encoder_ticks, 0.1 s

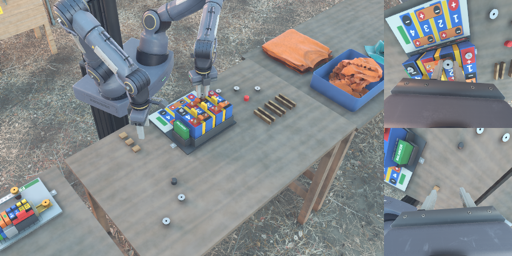R joints 11 7 -8 108 -21 59 -29, 371 -366 216, 1 0 -100, 34 -94 0, 57. L joints -2 54 47 95 -56 71 -149, 430 -20 153, 0 0 -100, 65 76 0, 25. Torso joints 585. Base. Camera 992 -1107 1213, -34 60 -72, 87 49 0
2172,2128,1956,3282,1813,2720,1721,57,2028,2660,2580,3134,1414,2858,353,25,585,0,0,2048

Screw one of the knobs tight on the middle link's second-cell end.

2172,2128,1956,3282,1813,2720,1721,57,2030,2660,2582,3134,1414,2860,341,40,585,0,0,2048
